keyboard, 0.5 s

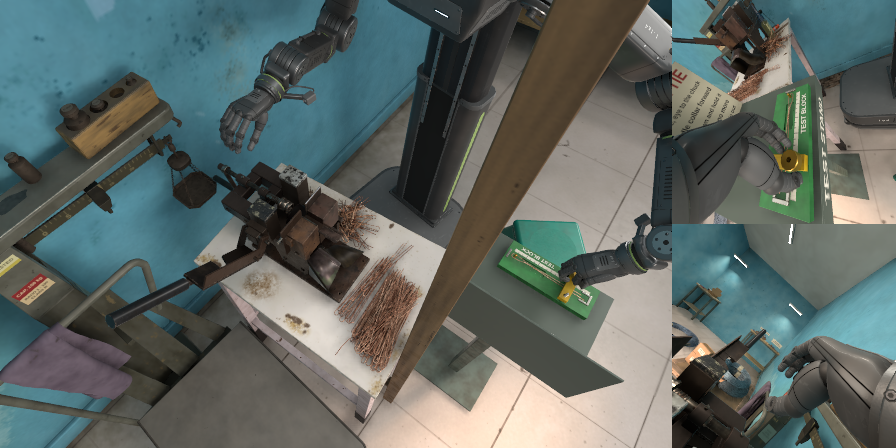R -201 640 555, -35 75 -57, -39 -67 -64, 35, tips 12 15 105, 18 63 106, 3 63 105, -10 64 102, -23 65 92. L 517 844 350, 11 99 0, 99 -11 -6, 33, tips 13 -16 104, 20 -62 105, 5 -62 105, -8 -34 53, -18 -34 47. Base. Camera 925, -2 87 50, 100 2 0

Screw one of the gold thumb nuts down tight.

L> d1 r1 w1 q60 ring 0 0 1 little 0 0 1
